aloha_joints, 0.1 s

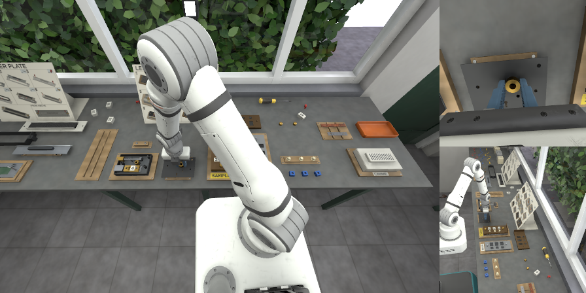R joints -45 37 124 -1 19 49, 366 302 30, 1 0 -100, -6 -100 0, 26. Torso joints 545. Base. Camera -7 145 742, 54 -4 -84, -7 -100 0
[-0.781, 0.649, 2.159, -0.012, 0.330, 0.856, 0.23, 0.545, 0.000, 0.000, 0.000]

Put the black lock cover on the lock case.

[-0.781, 0.644, 2.160, -0.012, 0.335, 0.855, 0.01, 0.545, 0.000, 0.000, 0.000]
